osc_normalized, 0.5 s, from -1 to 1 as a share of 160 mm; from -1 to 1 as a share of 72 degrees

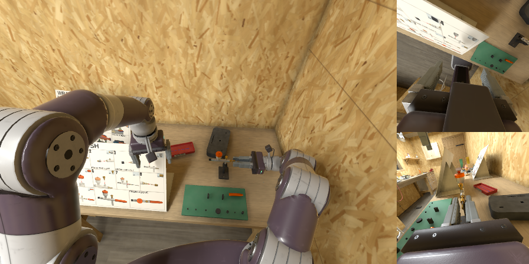R 474 -268 107, 25 97 -3, 97 -25 0, 17. L 407 71 291, 0 0 -100, 0 -100 0, 94. Base. Camera 22 -16 810, 68 -12 -72, -17 -99 0

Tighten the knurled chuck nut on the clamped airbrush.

[0.002, -0.002, -0.004, 0.014, 0.002, -0.001, 0.99, 0.000, 0.000, 0.000, 0.000, 0.000, 0.000, -1.00, 0.000, 0.000, 0.000]
